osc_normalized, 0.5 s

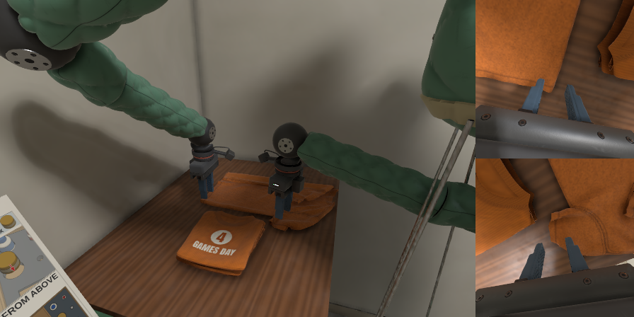R 468 40 67, 7 1 -100, 24 -97 0, 36. L 729 116 52, 2 -3 -100, -48 87 -4, 36. Base. Camera 26 562 501, 71 -59 -38, -65 -76 -4

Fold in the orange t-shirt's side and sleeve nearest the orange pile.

[0.010, 0.016, -0.072, -0.019, 0.012, -0.020, 0.34, -0.005, 0.006, -0.052, 0.000, 0.000, 0.000, 0.34, 0.000, 0.000, 0.000]
